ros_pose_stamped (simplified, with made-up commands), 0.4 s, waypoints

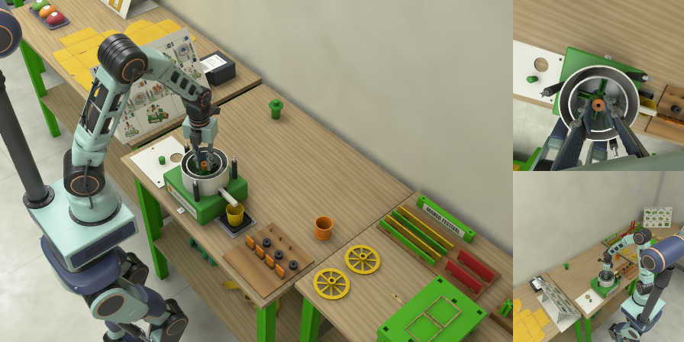R 412 1 940, 1 0 -100, 54 -84 1, 24. Base. Camera -288 -1111 2264, 44 53 -72, 77 -64 0
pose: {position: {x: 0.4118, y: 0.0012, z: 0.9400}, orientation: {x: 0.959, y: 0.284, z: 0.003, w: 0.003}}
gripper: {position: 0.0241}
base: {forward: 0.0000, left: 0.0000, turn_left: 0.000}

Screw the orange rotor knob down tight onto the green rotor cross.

pose: {position: {x: 0.4119, y: -0.0002, z: 0.9403}, orientation: {x: 0.981, y: -0.192, z: 0.005, w: 0.000}}
gripper: {position: 0.0003}
base: {forward: -0.0001, left: 0.0001, turn_left: 0.000}
